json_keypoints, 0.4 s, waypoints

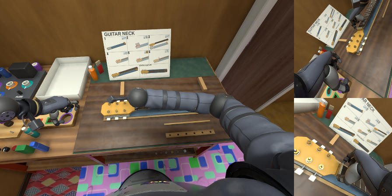R 496 -12 930, 0 1 -100, 100 -8 0, 24, tips 15 19 124, 15 71 126, 6 45 62, -10 43 56, -22 42 51. L 435 282 994, 0 0 -100, -77 64 0, 37, tips 15 -11 112, 15 -82 113, 7 -43 74, -10 -40 66, -22 -39 59. Base. Head -9 54. Camera 122 -11 1491, 58 -9 -81, -16 -99 0
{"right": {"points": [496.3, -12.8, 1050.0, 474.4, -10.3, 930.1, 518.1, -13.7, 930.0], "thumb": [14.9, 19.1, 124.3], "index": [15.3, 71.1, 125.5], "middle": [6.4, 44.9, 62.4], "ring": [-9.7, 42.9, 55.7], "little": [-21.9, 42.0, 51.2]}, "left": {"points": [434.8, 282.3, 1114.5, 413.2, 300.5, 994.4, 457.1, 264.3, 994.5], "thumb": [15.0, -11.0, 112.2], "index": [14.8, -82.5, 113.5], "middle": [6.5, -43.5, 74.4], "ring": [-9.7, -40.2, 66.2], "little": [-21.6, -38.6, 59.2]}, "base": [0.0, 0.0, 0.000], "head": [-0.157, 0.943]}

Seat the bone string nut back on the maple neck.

{"right": {"points": [496.3, -12.8, 1048.0, 481.8, -10.9, 928.0, 510.6, -13.1, 928.0], "thumb": [16.3, 40.6, 119.5], "index": [18.0, 51.0, 120.4], "middle": [6.4, 44.9, 62.3], "ring": [-9.8, 43.0, 55.3], "little": [-21.5, 41.9, 51.8]}, "left": {"points": [435.6, 281.6, 1114.7, 414.2, 299.6, 994.7, 457.7, 263.7, 994.8], "thumb": [14.9, -11.0, 112.2], "index": [14.7, -82.0, 112.9], "middle": [6.6, -43.6, 73.7], "ring": [-9.7, -40.2, 66.3], "little": [-21.6, -39.1, 58.7]}, "base": [0.0, 0.0, 0.001]}
